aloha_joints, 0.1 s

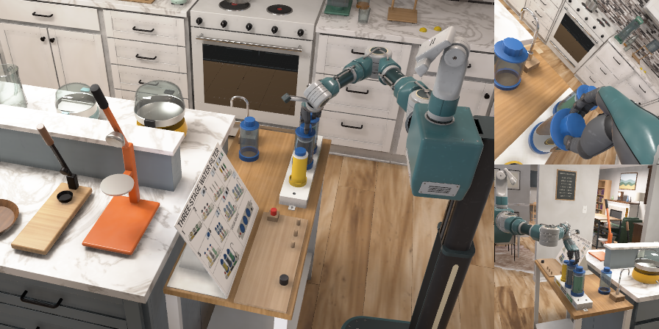R joints 87 72 -90 126 60 -114 131, 421 -341 1076, 0 0 -100, 13 -99 0, 34, tips 15 21 124, 24 70 126, 7 71 126, -10 43 56, -22 42 51. Torso joints 792. Base. Camera 415 1377 2185, 10 -79 -60, -99 -14 2
[1.510, 1.250, -1.571, 2.194, 1.043, -1.996, 2.287, 0.35, 0.015, 0.021, 0.124, 0.024, 0.070, 0.126, 0.007, 0.071, 0.126, -0.010, 0.043, 0.056, -0.022, 0.042, 0.051, 0.792, 0.000, 0.000, 0.000]

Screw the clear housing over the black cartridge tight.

[1.511, 1.248, -1.571, 2.191, 1.048, -1.998, 2.285, 0.21, 0.015, 0.026, 0.123, 0.023, 0.068, 0.125, 0.007, 0.069, 0.125, -0.010, 0.042, 0.056, -0.021, 0.041, 0.051, 0.792, 0.000, 0.000, 0.000]
